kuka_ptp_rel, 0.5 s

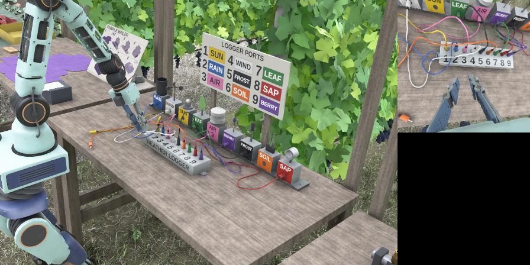R joints 8 8 12 137 -43 19 23, 440 -32 130, 35 -18 -92, 27 -92 28, 28. Torso joints 367. Base. Camera -453 -1362 922, 60 66 -45, 76 -65 5

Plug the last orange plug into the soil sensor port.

PTP_REL {A1 -14.35, A2 12.11, A3 12.29, A4 -16.43, A5 9.89, A6 35.35, A7 -8.03}
